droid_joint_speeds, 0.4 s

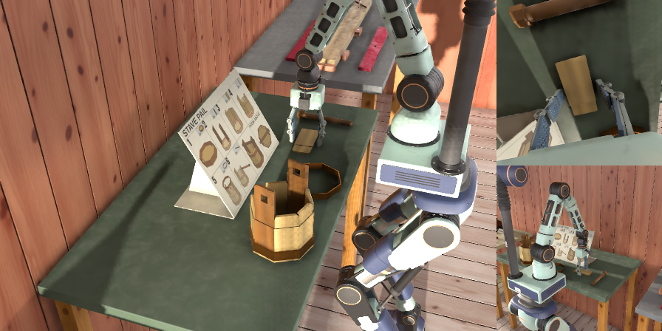R joints 8 19 0 135 0 25 -101, 361 -45 842, 1 0 -100, -100 -5 -1, 77. Torso joints 320. Base. Camera -81 1519 1856, 31 -76 -57, -93 -36 -3

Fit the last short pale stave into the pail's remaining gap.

[-0.60, -0.20, -0.23, -0.08, -0.59, 0.47, 0.75, 0.44, 0.000, 0.000, 0.000, 0.000]
